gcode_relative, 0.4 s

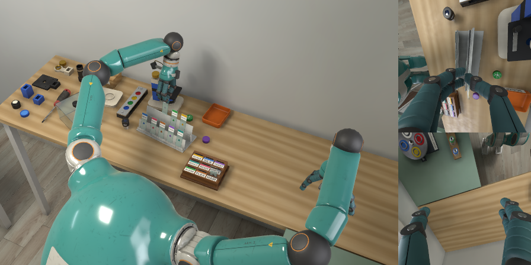R 435 -422 1080, 0 0 -100, 0 100 0, 126, tips 0 -75 146, 12 74 147, -12 74 147. L 545 310 962, -28 -3 -96, 95 11 -28, 0, tips 0 6 144, 12 -6 146, -12 -6 146. Base. Camera -382 -601 2140, 53 43 -73, 63 -77 1

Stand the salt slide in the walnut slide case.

T2 G91 G1 X-15.6 Y-72.7 Z24.0 A3.2 B-2.5 C1.5 S0.0
